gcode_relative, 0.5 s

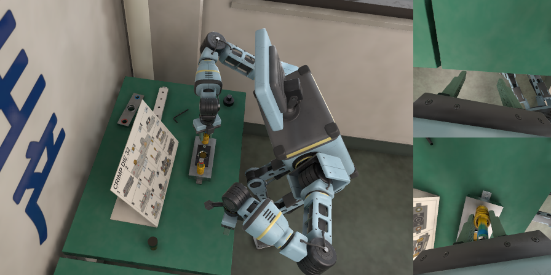R 426 -98 920, 0 0 -100, -98 -21 0, 31. L 421 338 976, 0 1 -100, -45 -89 -1, 70. Base. Camera 679 842 2260, -16 -57 -81, -98 18 6

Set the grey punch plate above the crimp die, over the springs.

T1 G91 G1 X-0.3 Y0.6 Z3.5 A0.2 B-0.2 C0.1 S44.2
